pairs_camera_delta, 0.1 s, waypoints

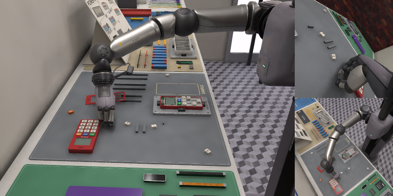R -108 74 814, 0 87 50, 13 49 -86, 6, tips 14 26 90, 15 53 92, 6 36 62, -8 34 55. Base. Camera 473, -1 -87 -50

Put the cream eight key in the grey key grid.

position x=+0 y=+0 z=+0 rotation rx=+0.4 ry=-0.3 rz=-0.5 grip=-1 thumb thumb_x=+0 thumb_y=+2 thumb_z=+0 index index_x=+0 index_y=-3 index_z=+0 middle middle_x=+0 middle_y=+0 middle_z=-1 ring ring_x=+0 ring_y=+0 ring_z=+0 | base forward=+0 left=+0 turn_left=+0.0
